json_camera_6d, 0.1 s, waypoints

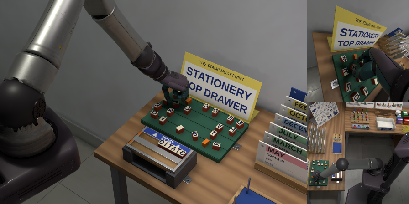R 78 -11 1576, 2 74 67, 99 -9 7, 18, tips 15 24 124, 15 70 126, 6 43 74, -10 40 66, -21 39 59. Base. Camera 1087, -3 -74 -67
{"arm": {"position": [0.078, -0.011, 1.576], "rotation": [-0.113, -0.662, 0.741, 0.993, -0.092, 0.069], "gripper": 0.018, "thumb": [0.015, 0.024, 0.124], "index": [0.015, 0.070, 0.126], "middle": [0.006, 0.043, 0.074], "ring": [-0.010, 0.040, 0.066], "little": [-0.021, 0.039, 0.059]}, "base": [0.000, 0.000, 0.000]}

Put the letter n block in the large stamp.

{"arm": {"position": [0.079, -0.006, 1.581], "rotation": [-0.113, -0.662, 0.741, 0.993, -0.092, 0.069], "gripper": 0.018, "thumb": [0.016, 0.024, 0.125], "index": [0.016, 0.070, 0.126], "middle": [0.006, 0.044, 0.073], "ring": [-0.010, 0.040, 0.066], "little": [-0.021, 0.040, 0.058]}, "base": [0.000, 0.001, 0.000]}
